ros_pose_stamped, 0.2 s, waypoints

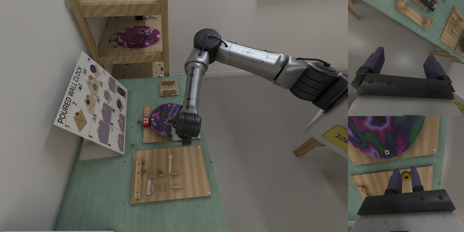R 401 -450 74, -18 -26 -95, -84 54 1, 23. L 466 191 274, 43 -40 -81, -35 -90 25, 94. Base. Camera 659 -209 659, -40 -47 -79, -76 64 1
right_pose: {position: {x: 0.4012, y: -0.4495, z: 0.0736}, orientation: {x: 0.472, y: -0.867, z: 0.071, w: 0.142}}
right_gripper: {position: 0.0231}
left_pose: {position: {x: 0.4663, y: 0.1906, z: 0.2740}, orientation: {x: 0.941, y: -0.140, z: 0.256, w: 0.172}}
left_gripper: {position: 0.0940}
base: {forward: 0.0000, left: 0.0000, turn_left: 0.000}

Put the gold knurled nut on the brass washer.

right_pose: {position: {x: 0.3831, y: -0.5047, z: 0.0830}, orientation: {x: 0.468, y: -0.878, z: 0.047, w: 0.087}}
right_gripper: {position: 0.0002}
left_pose: {position: {x: 0.4665, y: 0.1909, z: 0.2741}, orientation: {x: 0.941, y: -0.140, z: 0.256, w: 0.171}}
base: {forward: 0.0000, left: 0.0001, turn_left: 0.000}
